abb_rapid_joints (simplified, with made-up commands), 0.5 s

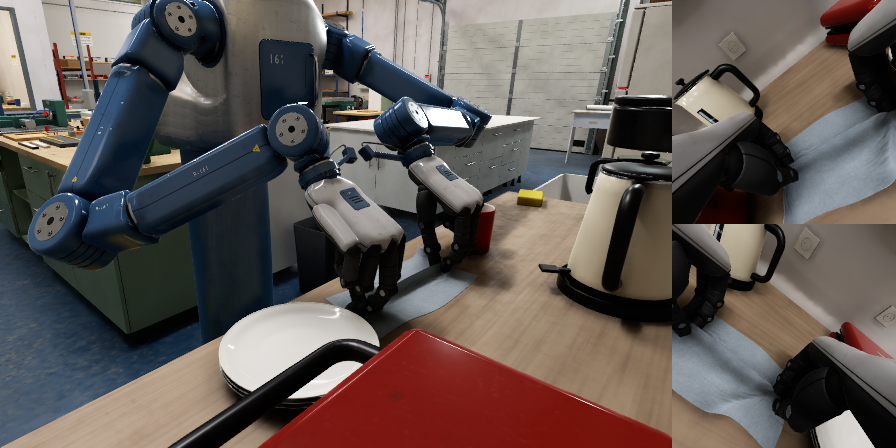R joints 14 38 -20 124 23 -88 36, 644 -280 20, 0 0 -100, 100 -2 0, 0, tips 21 52 175, 33 74 177, 7 71 177, -14 59 81, -31 59 73. L joints 61 21 -82 110 27 -91 82, 659 -63 21, 1 0 -100, -100 2 -1, 0, tips 29 -59 177, 33 -81 177, 11 -69 178, -14 -61 80, -31 -59 73. Torso joints 451. Camera 989 -747 344, -62 71 -32, 75 66 0
T_ROB_R: MoveAbsJ [14.4,37.9,-20.1,124.3,22.9,-87.5,35.6], v10, fine, tool0;
T_ROB_R: g_MoveTo 0.0;
T_ROB_R: Set_thumb [20.8,51.9,175.2];
T_ROB_R: Set_index [32.7,73.5,176.7];
T_ROB_R: Set_middle [6.6,71.3,177.0];
T_ROB_R: Set_ring [-14.2,58.5,80.9];
T_ROB_R: Set_little [-30.8,58.9,73.4];
T_ROB_L: MoveAbsJ [61.5,21.1,-82.3,110.0,26.6,-91.2,82.2], v10, fine, tool0;
T_ROB_L: g_MoveTo 0.0;
T_ROB_L: Set_thumb [28.8,-58.9,177.4];
T_ROB_L: Set_index [32.7,-80.8,176.8];
T_ROB_L: Set_middle [11.0,-68.9,177.7];
T_ROB_L: Set_ring [-14.1,-60.9,79.7];
T_ROB_L: Set_little [-30.9,-59.0,72.6];
Set_torso [450.5];

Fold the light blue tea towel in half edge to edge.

T_ROB_R: MoveAbsJ [13.4,38.6,-18.8,127.1,21.2,-85.9,36.3], v40, fine, tool0;
T_ROB_R: Set_thumb [25.2,82.1,164.3];
T_ROB_R: Set_index [29.9,60.1,172.0];
T_ROB_R: Set_middle [7.6,56.3,169.0];
T_ROB_R: Set_ring [-14.1,60.3,79.5];
T_ROB_R: Set_little [-30.3,58.9,72.2];
T_ROB_L: MoveAbsJ [62.0,21.4,-82.8,113.0,22.7,-93.4,83.6], v40, fine, tool0;
T_ROB_L: g_MoveTo 0.2;
T_ROB_L: Set_thumb [25.9,-93.6,162.4];
T_ROB_L: Set_index [30.4,-68.2,172.0];
T_ROB_L: Set_middle [6.6,-54.0,169.6];
T_ROB_L: Set_ring [-14.4,-61.3,79.4];
T_ROB_L: Set_little [-30.3,-58.9,72.6];
